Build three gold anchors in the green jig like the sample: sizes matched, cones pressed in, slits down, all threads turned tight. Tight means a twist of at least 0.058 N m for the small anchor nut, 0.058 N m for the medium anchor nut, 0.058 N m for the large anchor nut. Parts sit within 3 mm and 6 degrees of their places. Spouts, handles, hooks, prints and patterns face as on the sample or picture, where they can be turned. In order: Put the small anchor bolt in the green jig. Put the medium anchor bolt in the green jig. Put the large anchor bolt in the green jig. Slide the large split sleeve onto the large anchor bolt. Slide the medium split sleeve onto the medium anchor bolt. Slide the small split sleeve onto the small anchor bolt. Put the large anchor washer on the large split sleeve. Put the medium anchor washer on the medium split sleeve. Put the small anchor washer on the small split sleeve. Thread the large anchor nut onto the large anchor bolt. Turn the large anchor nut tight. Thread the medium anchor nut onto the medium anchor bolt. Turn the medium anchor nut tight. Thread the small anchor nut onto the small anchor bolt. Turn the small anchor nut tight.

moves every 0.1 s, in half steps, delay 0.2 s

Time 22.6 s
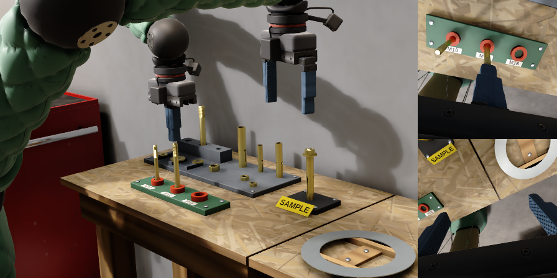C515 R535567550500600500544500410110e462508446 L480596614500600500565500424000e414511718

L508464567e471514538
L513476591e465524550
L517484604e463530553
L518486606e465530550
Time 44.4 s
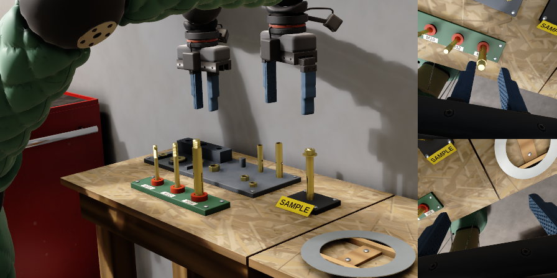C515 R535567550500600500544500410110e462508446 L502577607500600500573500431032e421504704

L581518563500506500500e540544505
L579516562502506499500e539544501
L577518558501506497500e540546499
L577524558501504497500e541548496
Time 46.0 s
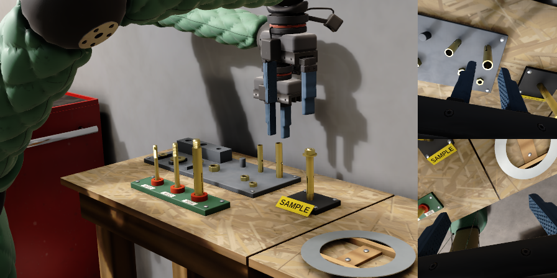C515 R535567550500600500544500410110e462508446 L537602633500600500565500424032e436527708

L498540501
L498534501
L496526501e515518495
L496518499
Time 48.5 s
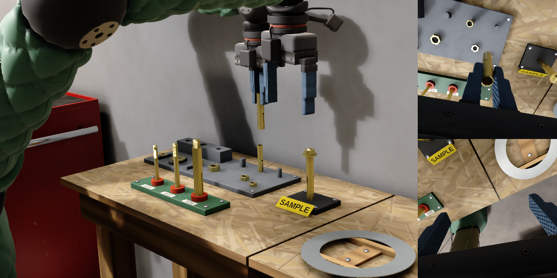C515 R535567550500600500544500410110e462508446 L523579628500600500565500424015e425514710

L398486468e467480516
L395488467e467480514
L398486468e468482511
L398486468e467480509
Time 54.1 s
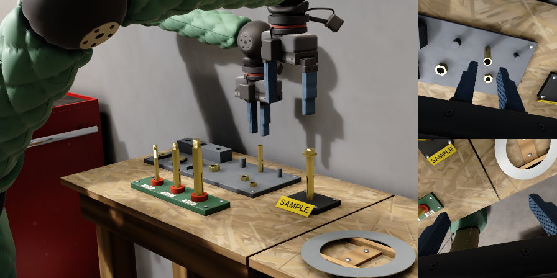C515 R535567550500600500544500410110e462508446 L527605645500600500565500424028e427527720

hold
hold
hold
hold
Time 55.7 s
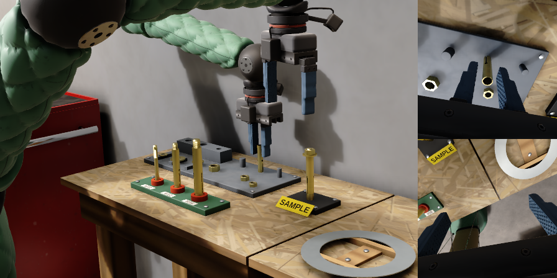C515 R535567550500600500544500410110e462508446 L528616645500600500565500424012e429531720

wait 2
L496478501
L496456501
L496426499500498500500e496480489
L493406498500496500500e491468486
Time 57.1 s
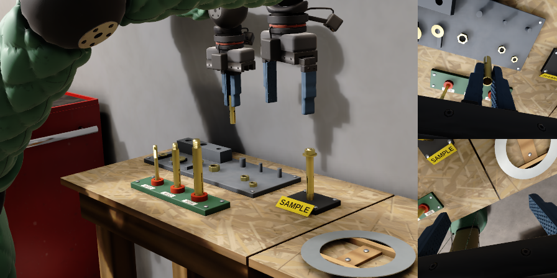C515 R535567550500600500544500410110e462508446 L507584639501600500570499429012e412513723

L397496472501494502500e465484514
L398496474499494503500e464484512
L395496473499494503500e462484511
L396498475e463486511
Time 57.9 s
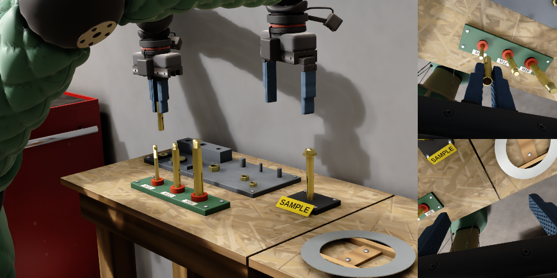C515 R535567550500600500544500410110e462508446 L469586629501600500575500434012e395505728

L497518499
L497504499500498500500
hold
hold
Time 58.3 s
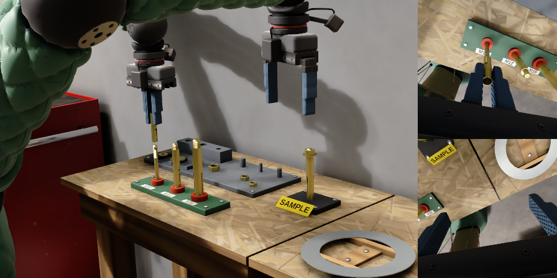C515 R535567550500600500544500410110e462508446 L468590628500600500576500435012e396506728

L497502503
L498508505
L497514503
L498518501
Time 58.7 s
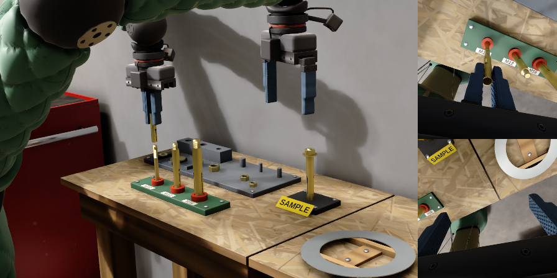C515 R535567550500600500544500410110e462508446 L467591629500600500576500435012e396507729

L497530499e519512500
L498540501e521514499
L496550501e526520502
L496556501e530524502
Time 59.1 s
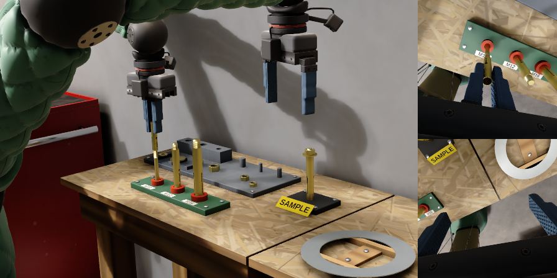C515 R535567550500600500544500410110e462508446 L467597629500600500576500435012e398508729

L496554501e530524500
L498542501e525520500
L498528501e521516499
L498520501e517512500
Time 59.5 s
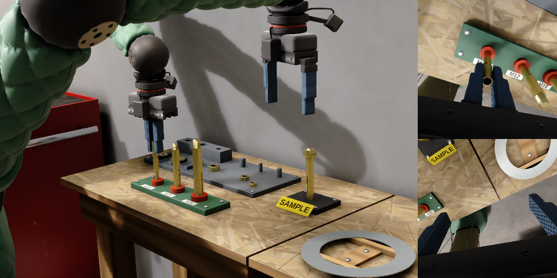C515 R535567550500600500544500410110e462508446 L467608629500600500576500435012e402512729

hold
hold
hold
L496498501500500500513
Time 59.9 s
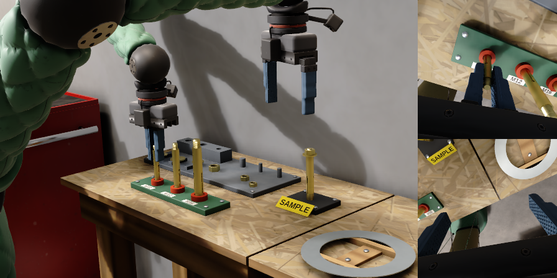C515 R535567550500600500544500410110e462508446 L468611629500600500576500435012e404513729

hold
hold
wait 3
L497478499
L498456501
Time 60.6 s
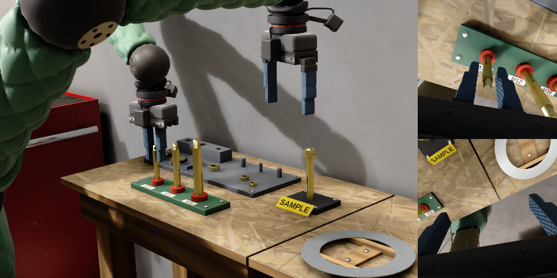C515 R535567550500600500544500410110e462508446 L467611629500600500576500435025e404513729

L497430503499502498500
L497424510500502500527e475486507
L504444528500504500500e476498515
L510482554500504500500e478518529
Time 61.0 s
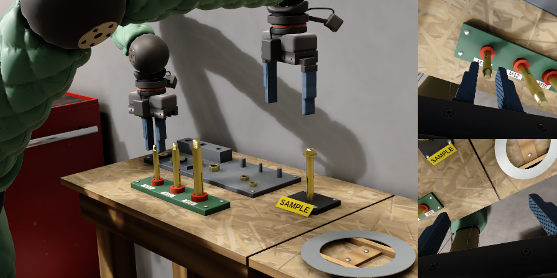C515 R535567550500600500544500410110e462508446 L467602629500600500575500434025e398510730

L516516577500506500500e480540545
L520532593500508500500e477548550
L518538595500508500500e477552550
L519538597500508500500e477552548
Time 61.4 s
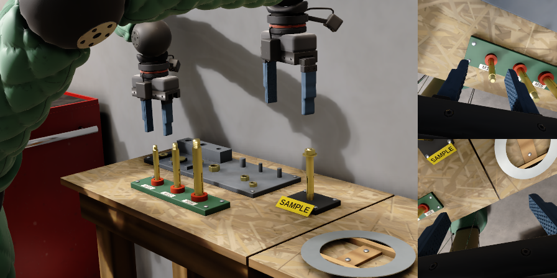C515 R535567550500600500544500410110e462508446 L470599641500600500573500432052e392515738

L518538593500508500500e477552544
L517540591502508499500e480550539
L515546580502508499500e487548534
L510550560502508499500e498542524
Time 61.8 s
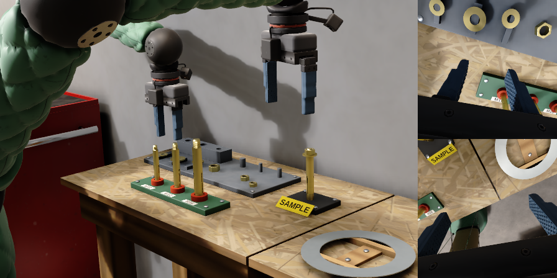C515 R535567550500600500544500410110e462509445 L475608661500600499569500427052e385525748

L505544532e509532514
L500534513500502500500e513522506
L498516501
L497504499
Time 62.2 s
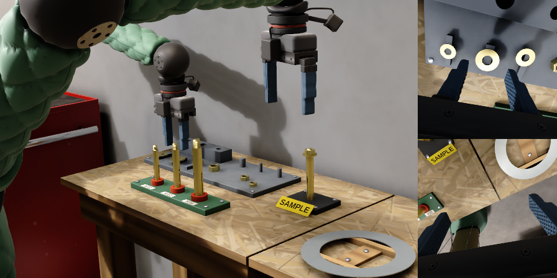C515 R535567550500600500544500410110e462508445 L477618671500600500565500424052e385531751

hold
hold
L498510501
L498520501
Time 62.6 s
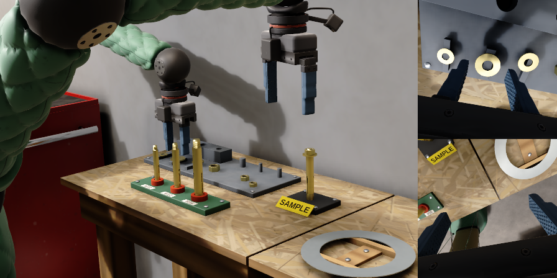C515 R535567550500600500544500410110e462508446 L477619671500600500565500424052e385532751

L497524499
L497516499
hold
L496500501
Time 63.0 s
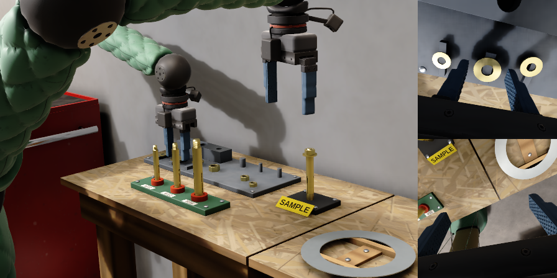C515 R535567550500600500544500410110e462508446 L477624671500600500565500424052e386534752

hold
L496498501499500498460
L498498501499500498460
L498498501500500500460
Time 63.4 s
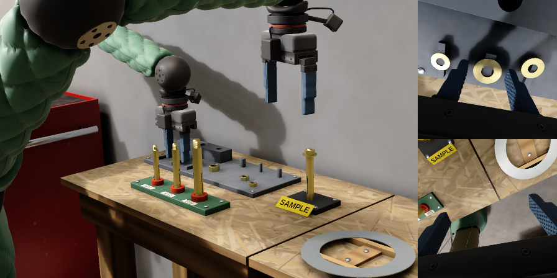C515 R535567550500600500544500410110e462508445 L477624671500600500565500424052e386534752

L498498501500500500460
L498498501500500500490
L496498501500500500490
L496498501500500500490
hold
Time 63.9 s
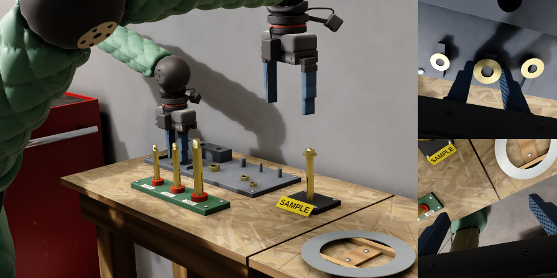C515 R535567550500600500544500410110e462508445 L477624671500600500565500424037e386534752

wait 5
L497498499
hold
hold
hold
L497480499
L500460494e503484490
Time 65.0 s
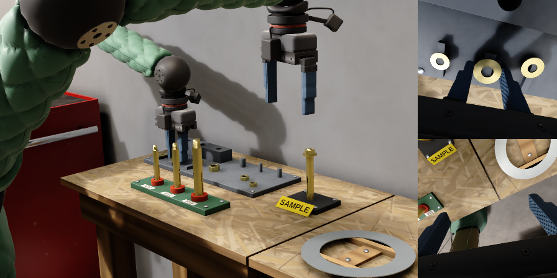C515 R535567550500600500544500410110e462508446 L477624671500600500565500424037e386534752

L505442471e516470480
L509438446e535464467
L514442423e553464456
L518448411e561466449
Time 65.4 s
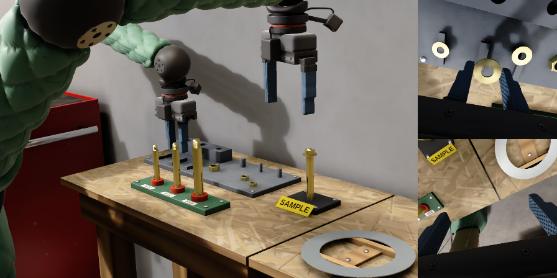C515 R535567550500600500544500410110e462508445 L478615665500600500565500424037e388528748

L517454409e564468446
L517454407e563468442
L515454408e562470440
L515454408e561472437
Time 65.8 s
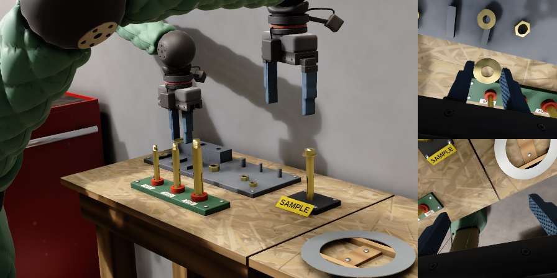C515 R535567550500600500544500410110e462508446 L482605646500600500565500424037e399520737

L515454408e558472435
L517454407e557474433
L517454409e557476432
L517454409e554478430
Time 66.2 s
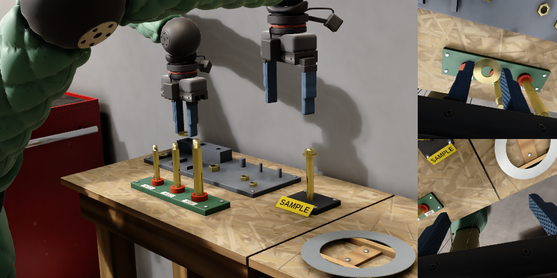C515 R535567550500600500544500410110e462508446 L486596626500600500565500424037e410512723

L517454407e551480427
L515458410e549482428
L512478426e545492440
L508502449
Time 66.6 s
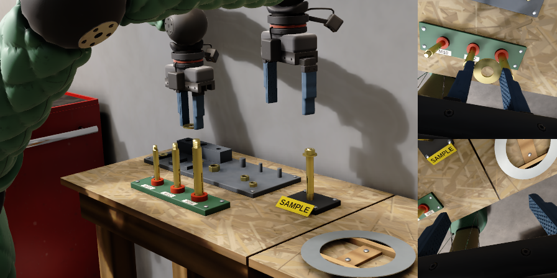C515 R535567550500600500544500410110e462508446 L490587607500600500565500424037e419506709

L503520473
L499524492
L498516501
L496504501
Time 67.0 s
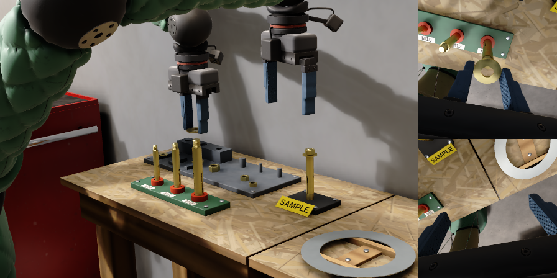C515 R535567550500600500544500410110e462508446 L492590600500600500565500424037e424507703

hold
hold
L498502501
L499506503
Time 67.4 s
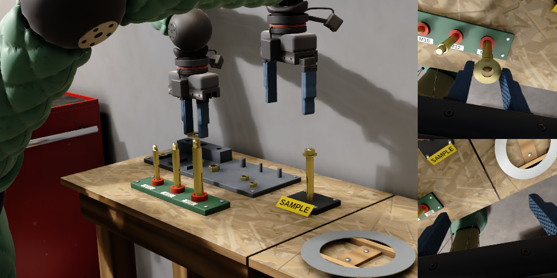C515 R535567550500600500544500410110e462508446 L492591600500600500565500424037e424507703

L497510503
L496512501
L496516499
L497518499
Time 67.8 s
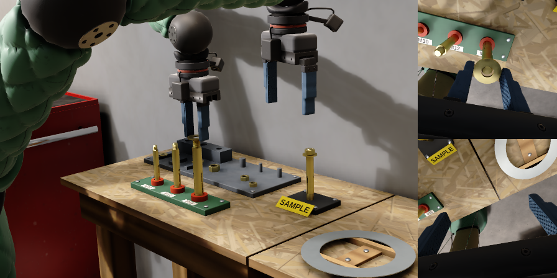C515 R535567550500600500544500410110e462508446 L492593600500600500565500424037e425508704

L498516501e514510493
L498512501
hold
hold
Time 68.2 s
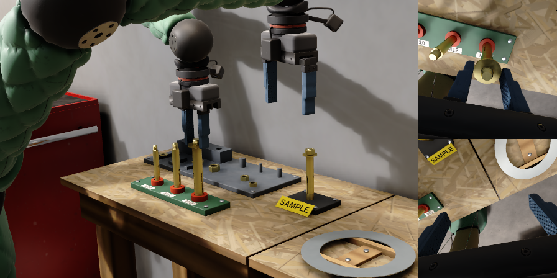C515 R535567550500600500544500410110e462508446 L492597600500600500565500424037e426508703

hold
hold
L496498501500500500513
hold
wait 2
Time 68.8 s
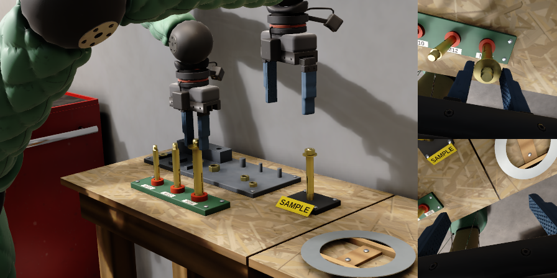C515 R535567550500600500544500410110e462508446 L492597600500600500565500424043e426509703

hold
hold
L498474501
L497452503
L496442514
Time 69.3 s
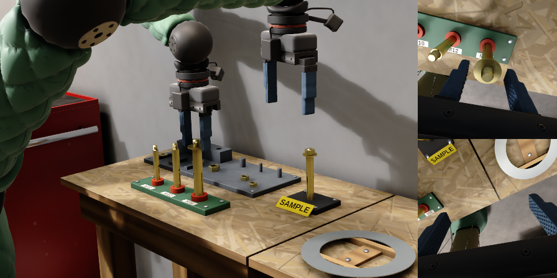C515 R535567550500600500544500410110e462508446 L492596600500600500565500424050e425508703

L496450531500500500494e483494517
L496480561e477508538
L494514587e475526557
L494538604e474540571
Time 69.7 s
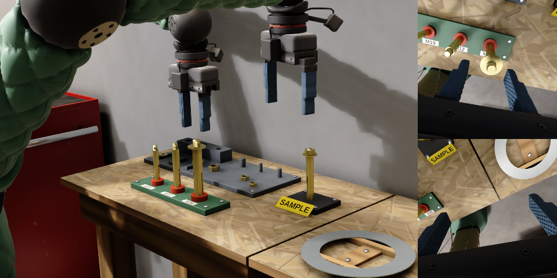C515 R535567550500600500544500410110e462508446 L492587606500600500565500424046e420506708

L495540608e471540569
L494540604e470540566
L492540606e466542567
L492540606e465544563
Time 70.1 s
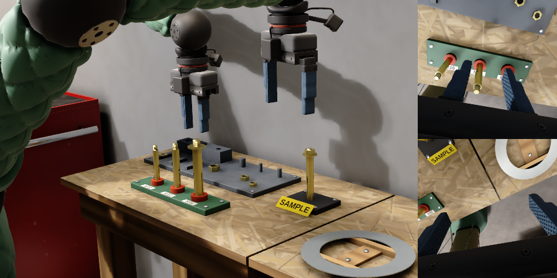C515 R535567550500600500544500410110e462508446 L491596628500600500565500424044e412513723

L494540604e463544559
L494542606e465546557
L496544603e466546554
L495554584e479546543
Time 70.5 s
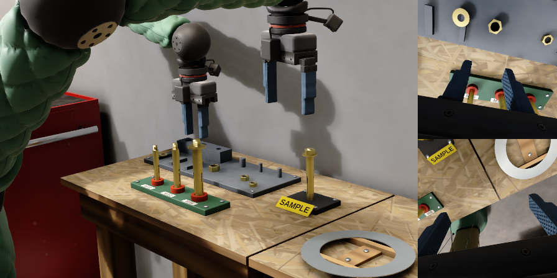C515 R535567550500600500544500410110e462508446 L490605649500600500565500424044e402521736

L496562556e495542527
L496556531e507534514
L498538511
L498518501
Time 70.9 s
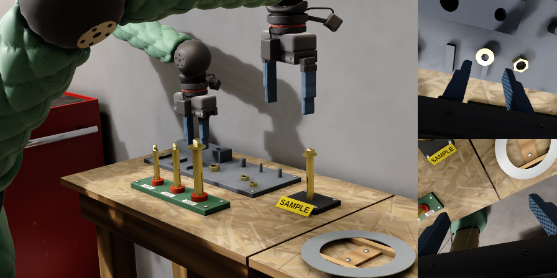C515 R535567550500600500544500410110e462509445 L490617663500600500565500424044e398529744

hold
hold
hold
hold
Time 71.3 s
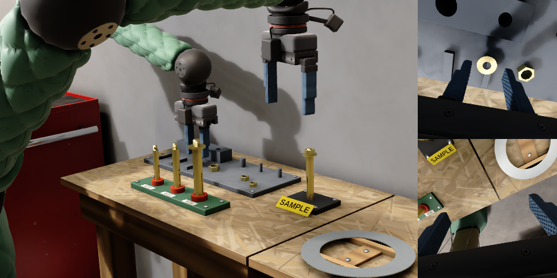C515 R535567550500600500544500410110e462508446 L490620663500600500565500424044e399530744

L498510501
L496520499
L496522499
L498516501
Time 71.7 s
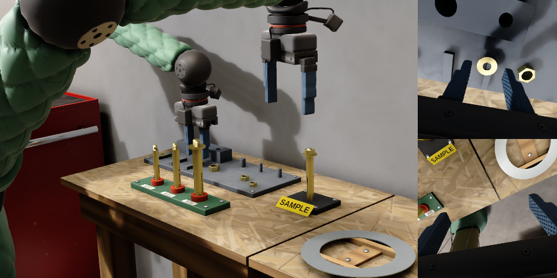C515 R535567550500600500544500410110e462508446 L490622663500600500565500424044e399531744

hold
hold
hold
L496498501500500500460
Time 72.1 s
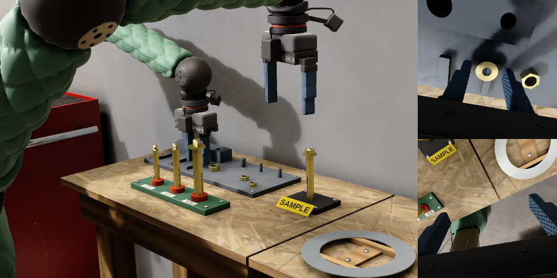C515 R535567550500600500544500410110e462508446 L490624663500600500565500424044e400532744

L496498501500500500460
L498498501500500500460
L498498501499500498464
hold
L496498501500500500500
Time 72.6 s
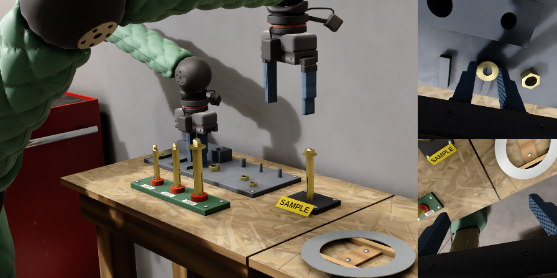C515 R535567550500600500544500410110e462508446 L490624663500600500565500424029e400533744

hold
hold
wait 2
L497478499
L496458495e501484491
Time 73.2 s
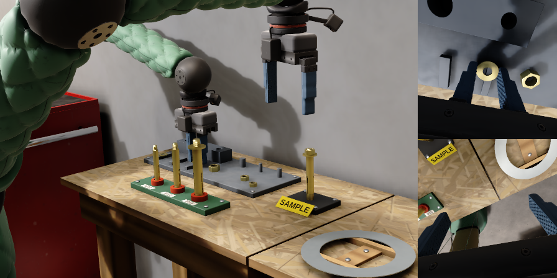C515 R535567550500600500544500410110e462508446 L490624663500600500565500424029e400533744

L493440473e506472481
L486432448e515466471
L481436426e525466464
L479442416e530464460
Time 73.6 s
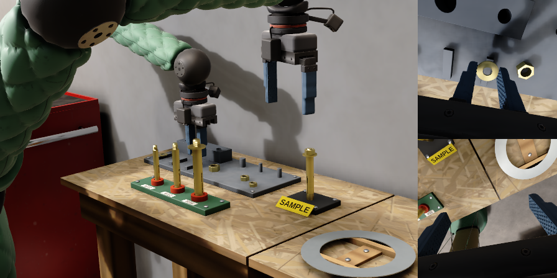C515 R535567550500600500544500410110e462508445 L489616659500600500565500424029e400527741

L480450412e535466454
L478448412e534466452
L477446410e534466450
L478446412e534466450
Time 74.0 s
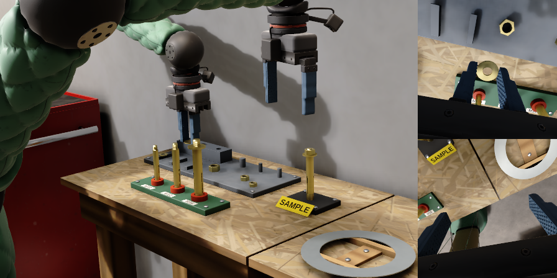C515 R535567550500600500544500410110e462508446 L486604642500600500565500424029e404518732

L479448414e532468446
L480454418e533472448
L483476434e532484457
L487498450e532494465
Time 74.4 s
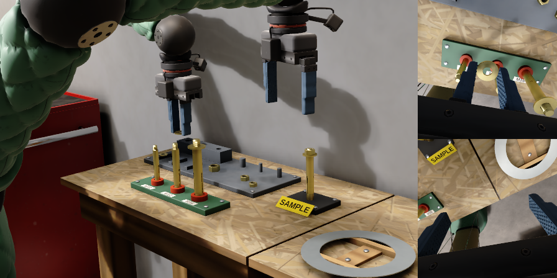C515 R535567550500600500544500410110e462508446 L481594623500600500565500424029e409509721

L491518475e528508482
L495522491e521512493
L496516499
hold
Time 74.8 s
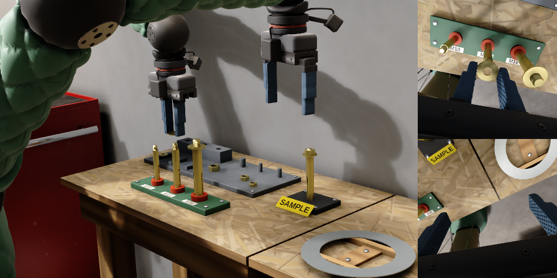C515 R535567550500600500544500410110e462508446 L480595614500600500565500424029e413508717

hold
hold
L498504501
L499510503
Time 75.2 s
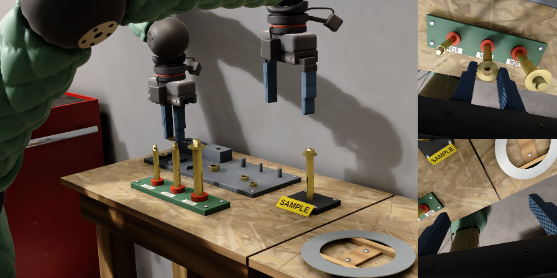C515 R535567550500600500544500410110e462508446 L479596614500600500565500424029e413508717

L497516503
L496516501
L497516499
L497514499
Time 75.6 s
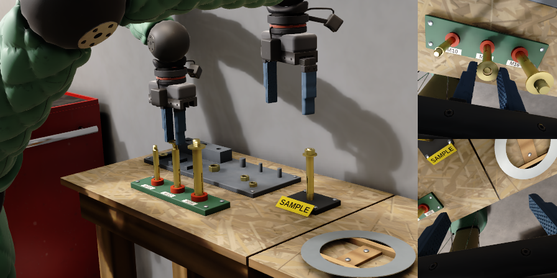C515 R535567550500600500544500410110e462508446 L480599614500600500565500424029e414510717

L496508501
L496502501
hold
hold
